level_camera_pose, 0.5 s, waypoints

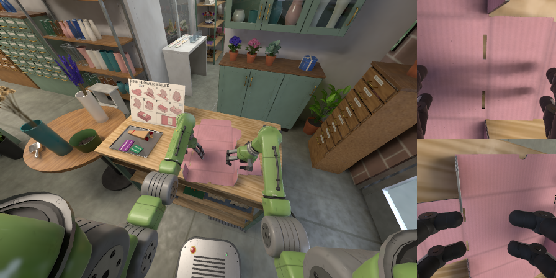R 134 622 366, -36 93 10, -92 -37 8, 44, tips 19 -30 131, 18 30 131, -18 30 131, -18 -30 131. L -107 690 470, 0 100 -4, -99 0 11, 126, tips 19 74 147, 18 -74 147, -18 -74 147, -18 74 147. Base. Camera 731, 0 76 65, 100 0 0
R533655342464593510408463508044t500500500i500500500m500500500r500500500 L473673368500600496401500511126t500500500i500500500m500500500r500500500 B500500500

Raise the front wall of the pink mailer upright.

R525661318461591485409463518044 L473682367500600496401500511126i500501500m500501500r500499500
